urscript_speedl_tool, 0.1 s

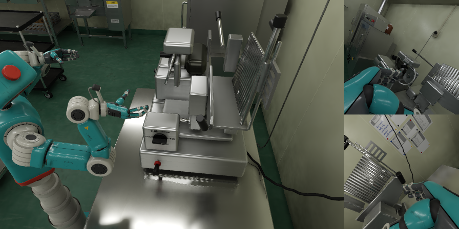R -103 426 531, 65 -4 76, 72 33 -61, 63, tips 10 -8 81, 14 69 82, 3 70 83, -8 70 80, -19 69 68. L -376 413 762, 92 8 -38, -38 1 -92, 63, tips 10 8 81, 14 -69 82, 3 -70 83, -8 -70 80, -19 -69 68. Camera 900, 0 67 74, 100 0 0

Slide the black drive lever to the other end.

speedl(in_tool([-0.086, 0.038, 0.026, 0.02, -0.15, -0.08]), a=5) # right
rq_move(25) # right
set_thumb([0.000, 0.013, 0.001]) # right
set_index([0.000, -0.010, 0.000]) # right
set_middle([0.000, 0.000, 0.000]) # right
set_ring([0.000, 0.000, 0.000]) # right
set_little([0.000, 0.000, 0.000]) # right
speedl(in_tool([0.000, 0.000, 0.000, 0.00, 0.00, 0.00]), a=5) # left
rq_move(0) # left
set_thumb([0.000, 0.000, 0.000]) # left
set_index([0.000, 0.000, 0.000]) # left
set_middle([0.000, 0.000, 0.000]) # left
set_ring([0.000, 0.000, 0.000]) # left
set_little([0.000, 0.000, 0.000]) # left
